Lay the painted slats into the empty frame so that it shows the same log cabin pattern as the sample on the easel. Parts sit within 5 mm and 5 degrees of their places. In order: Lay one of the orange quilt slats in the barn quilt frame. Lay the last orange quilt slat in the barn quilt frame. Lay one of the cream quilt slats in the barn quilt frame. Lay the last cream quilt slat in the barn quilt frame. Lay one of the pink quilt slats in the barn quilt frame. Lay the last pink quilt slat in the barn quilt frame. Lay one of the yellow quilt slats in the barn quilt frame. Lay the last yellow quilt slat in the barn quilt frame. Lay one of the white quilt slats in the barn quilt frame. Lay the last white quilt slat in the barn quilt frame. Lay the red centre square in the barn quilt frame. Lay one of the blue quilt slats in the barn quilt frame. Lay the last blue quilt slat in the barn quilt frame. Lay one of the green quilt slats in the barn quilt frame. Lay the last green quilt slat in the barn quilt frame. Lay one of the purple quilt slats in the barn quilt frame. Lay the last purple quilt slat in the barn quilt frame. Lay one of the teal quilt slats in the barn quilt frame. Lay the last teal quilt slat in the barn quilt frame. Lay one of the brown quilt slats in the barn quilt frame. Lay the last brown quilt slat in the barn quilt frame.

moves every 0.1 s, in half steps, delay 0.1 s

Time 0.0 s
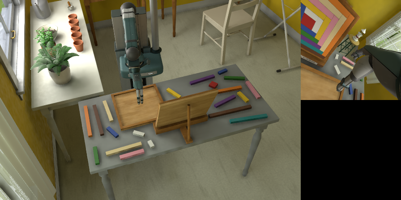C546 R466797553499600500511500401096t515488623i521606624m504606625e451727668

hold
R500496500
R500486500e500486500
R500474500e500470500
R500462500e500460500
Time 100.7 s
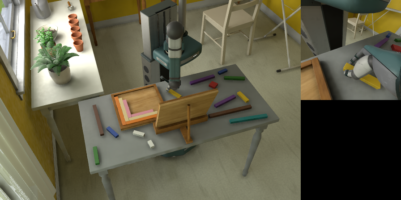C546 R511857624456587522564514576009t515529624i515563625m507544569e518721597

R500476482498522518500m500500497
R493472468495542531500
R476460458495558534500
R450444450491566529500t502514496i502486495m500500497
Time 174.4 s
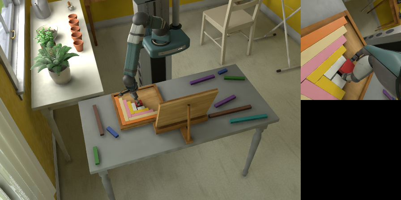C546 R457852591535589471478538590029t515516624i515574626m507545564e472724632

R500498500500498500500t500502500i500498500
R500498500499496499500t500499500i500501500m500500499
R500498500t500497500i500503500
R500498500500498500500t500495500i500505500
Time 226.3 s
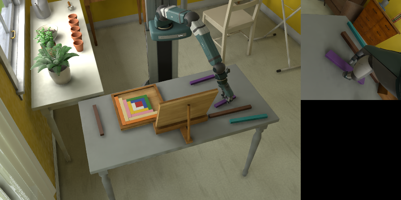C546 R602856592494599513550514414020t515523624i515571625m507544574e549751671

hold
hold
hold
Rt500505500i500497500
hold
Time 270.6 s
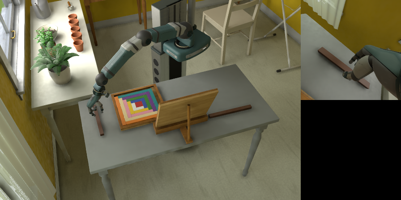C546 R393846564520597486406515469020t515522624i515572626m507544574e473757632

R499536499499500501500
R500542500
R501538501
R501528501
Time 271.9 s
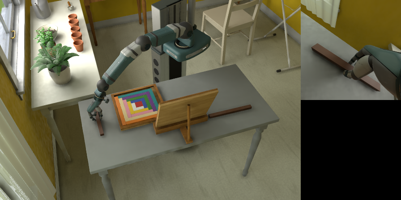C546 R392857563519597485406514470013t515527624i515566626m507544574e472764631

Rt500501500i500498499
Rt500504499i500494498m500500499
Rt501509497i502490496m500500497
Rt501513496i502486496
Ri502487496m500500497
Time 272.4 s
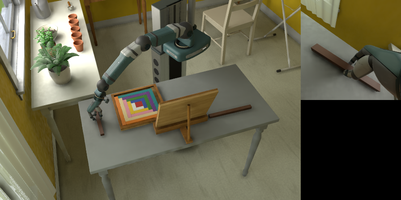C546 R392857563519597485406514470010t515528624i516562625m507544572e472764631

R500496500t501513497m500500497
R500490500m500500497
R500480500m500500497
R503466500
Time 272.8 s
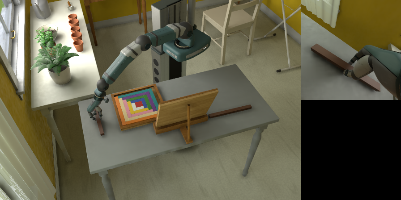C546 R392855563519597484406514470010t515528624i515562625m507544569e472762631

R508446500499504496500m500500497
R520428504498512489500
R539418508498526477500
R566418514501544462500m500500497
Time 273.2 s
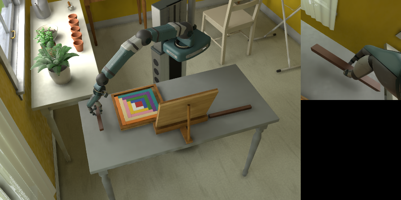C546 R395843564524595482405519476010t515529624i515562625m507544566e474754632

R588428518503558452500
R604442520509568449500
R614458519517574450500m500501498
R618472518524576452500
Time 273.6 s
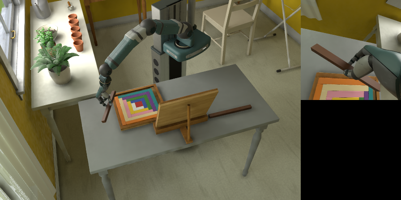C546 R420827568545583467420554527010t515529624i515562625m507544564e483735634

R624484518532578458500
R626492519539578465500
R629500516548574473500
R631506515556570479500
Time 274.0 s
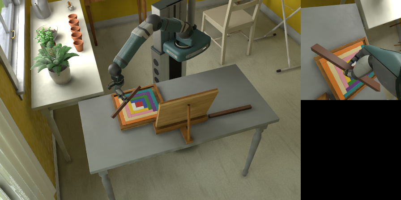C546 R447825571544581462466554577010t515529624i515562625m507545562e492729630

R617510514556560488500
R593510511547544496500
R558508508531526499500
R524504503516510499500
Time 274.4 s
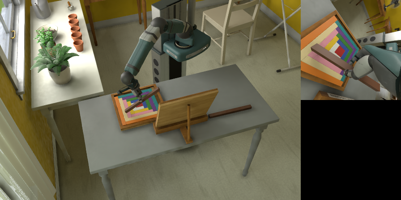C546 R467827574536590477499525597010t515529624i515562625m507545562e498730623

R504502502
R500502503501500499500
hold
R499500501 B498500501
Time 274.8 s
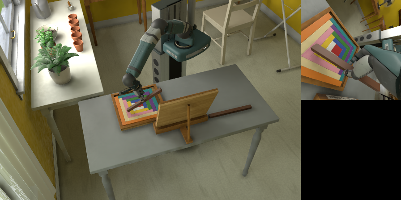C546 R468827574537591478500523597010t515529624i515562625m507545562e498731623

B490500504
B480500509
B469500512
B460500516
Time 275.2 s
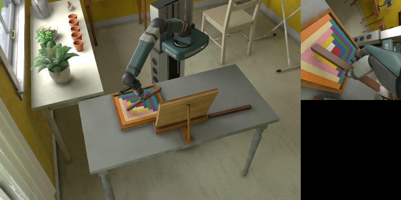C546 R466827579537591480497523597010t515529624i515562625m507545562e495731628

B451499520
R500498500 B445499524
B439499525
B436499527
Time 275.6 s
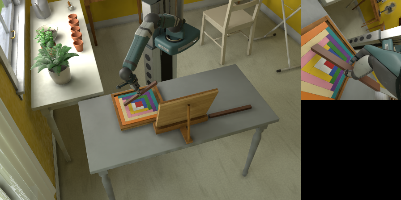C546 R459827593539591482491523597010t515529624i515562625m507545562e484731644

R499500501 B434498529
B434498529
B436498527
B440499525
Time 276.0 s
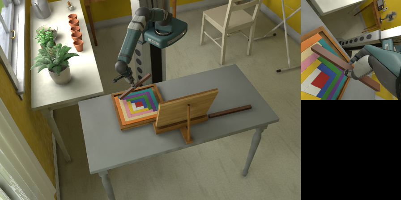C546 R450827610540590486482523596010t515529624i515562625m507545562e471731663

B445499523
B452499521
B460499518
B469499513
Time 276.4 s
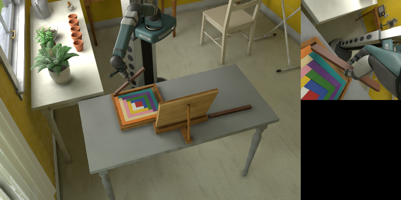C546 R442827622541590488476523594010t515529624i515562625m507545562e459731676

B479500508
B490500503
hold
R501500499
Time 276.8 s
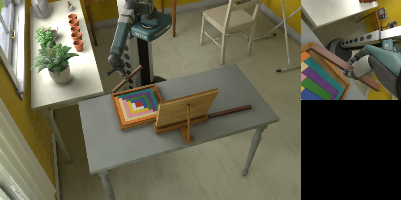C546 R439827625541590489475523594010t515529624i515562625m507545562e456731679

hold
hold
R500510500t502511497i502489497 B500500500
R503524500t502510498i502491498
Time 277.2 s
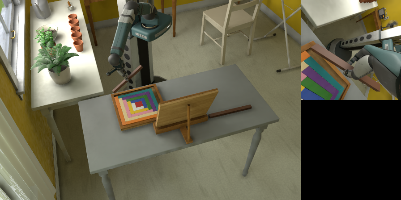C546 R439828625541590489475523594010t515529624i515562625m507545562e456732679

R503534500t501508498i501492498
R504538502i501492498
R508538500500502503500t500507498
R514532498t500506498i501493498
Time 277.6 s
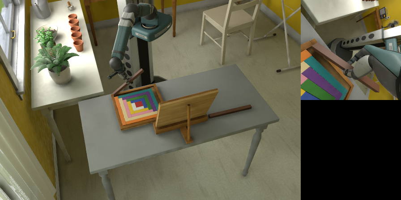C546 R440835625541591489475523594010t516529624i515563626m507545562e455734678

R517528498498500504500m500500501
R516528499t500506499
R516530499500500503500
R514532498500502503500t500506499i500494498m500499501
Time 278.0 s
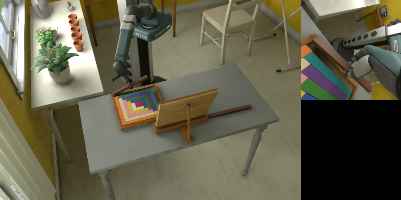C546 R444843625538592488474523594011t516528624i516563626m507545563e457738675

R511532498
R509530498499500501500
R504524496m500500501
R503518497499500501500
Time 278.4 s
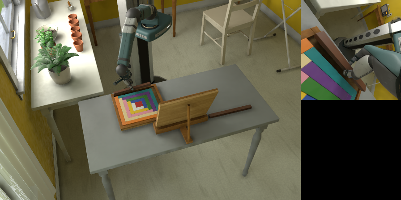C546 R446850624537592488474523594010t516528624i515563625m507544564e458741673

R503510497
R503502497
R502500493
R504500486
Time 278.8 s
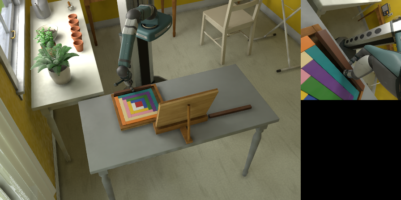C546 R447851623537592487474523594010t516528624i515563625m507544564e459742673

R504500486499502501500
R503502492
R500502497500500500500
R499502499
